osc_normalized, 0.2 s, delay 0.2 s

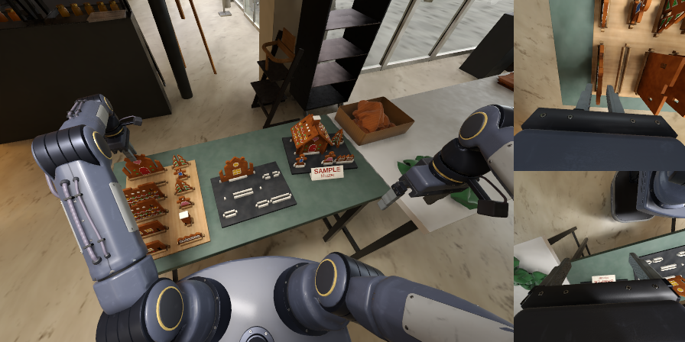R 215 -393 1119, 0 0 -100, 0 100 0, 110. L 608 426 951, 0 0 -100, -98 -20 0, 26. Base. Camera 45 -8 1537, 59 -7 -81, -12 -99 0

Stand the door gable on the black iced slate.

[0.000, 0.000, 0.000, 0.000, 0.000, 0.000, -1.00, -0.001, 0.002, -0.002, 0.000, 0.000, 0.000, 0.99, 0.000, 0.000, 0.000]
